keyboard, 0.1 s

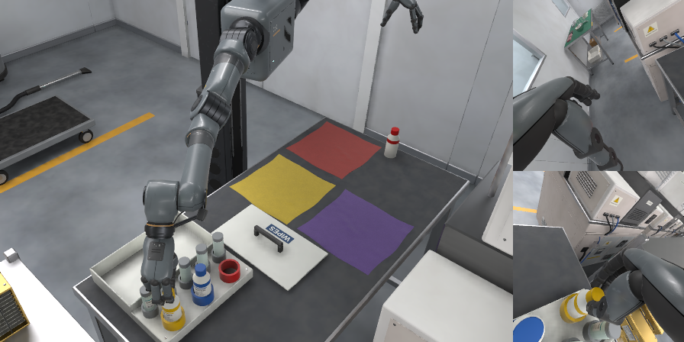R -199 893 675, 2 100 1, -11 1 -99, 19, tips 17 27 123, 25 63 125, 6 63 125, -14 43 56. L 514 680 1672, -1 100 0, -91 -1 41, 96, tips 17 13 122, 29 -106 123, 6 -107 125, -18 -107 121. Base. Camera 1039, 0 63 78, 100 0 0

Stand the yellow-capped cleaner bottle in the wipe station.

R> thumb 0 -3 1 index 0 2 0 middle 0 2 1
